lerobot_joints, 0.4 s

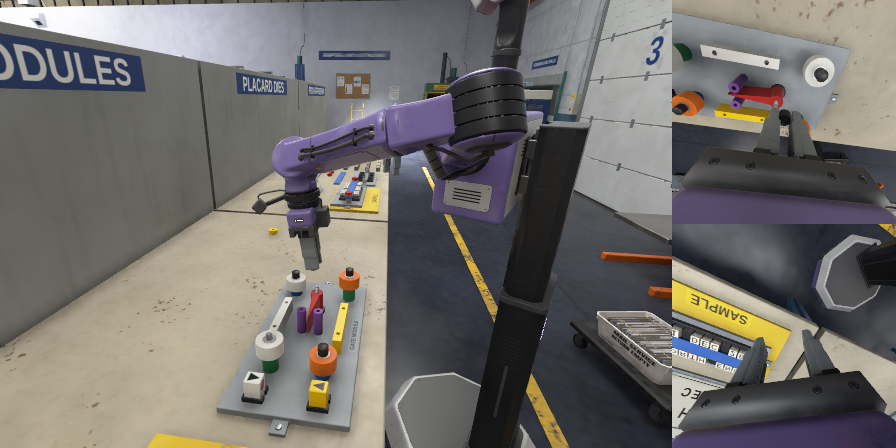R joints 110 61 74 114 -47 -106 21, 459 -240 1032, 0 0 -100, -90 43 0, 50. L joints 56 126 110 128 77 94 2, 247 490 984, -12 -7 -99, 46 -89 1, 16. Torso joints 785. Base. Camera -171 977 1307, 56 -75 -35, -80 -60 2
{"right_j1.pos": 110.0, "right_j2.pos": 60.7, "right_j3.pos": 74.1, "right_j4.pos": 114.0, "right_j5.pos": -46.8, "right_j6.pos": -106.1, "right_j7.pos": 21.2, "right_grip.pos": 53, "left_j1.pos": 56.4, "left_j2.pos": 126.2, "left_j3.pos": 109.5, "left_j4.pos": 128.1, "left_j5.pos": 76.9, "left_j6.pos": 93.9, "left_j7.pos": 1.8, "left_grip.pos": 18, "t1.pos": 784.9, "forward.pos": 0.0, "left.pos": 0.0, "turn_left.pos": 0.0}

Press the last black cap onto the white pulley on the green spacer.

{"right_j1.pos": 110.1, "right_j2.pos": 60.7, "right_j3.pos": 74.1, "right_j4.pos": 114.0, "right_j5.pos": -46.7, "right_j6.pos": -106.2, "right_j7.pos": 21.2, "right_grip.pos": 53, "left_j1.pos": 53.9, "left_j2.pos": 128.3, "left_j3.pos": 104.5, "left_j4.pos": 109.1, "left_j5.pos": 80.0, "left_j6.pos": 92.9, "left_j7.pos": -19.3, "left_grip.pos": 0, "t1.pos": 784.3, "forward.pos": 0.0, "left.pos": 0.0, "turn_left.pos": 0.0}
